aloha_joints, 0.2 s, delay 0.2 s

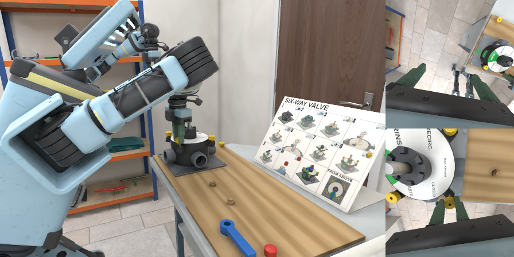R joints 149 19 -111 106 116 -73 69, 439 -43 142, 0 1 -100, 15 -99 -1, 24. L joints 154 48 -93 85 -67 115 -138, 486 317 346, 0 0 -100, 0 -100 0, 110. Torso joints 387. Base. Camera 59 -871 442, 45 85 -28, 88 -48 -3
[2.694, 0.836, -1.622, 1.484, -1.163, 2.011, -2.410, 1.00, 2.593, 0.328, -1.934, 1.843, 2.029, -1.278, 1.201, 0.22, 0.387, 0.000, 0.000, 0.000]

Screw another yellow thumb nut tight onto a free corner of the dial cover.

[2.698, 0.833, -1.621, 1.481, -1.162, 2.014, -2.410, 1.00, 2.686, 0.279, -2.065, 1.843, 2.111, -1.164, 2.014, 0.01, 0.386, 0.000, 0.000, 0.000]
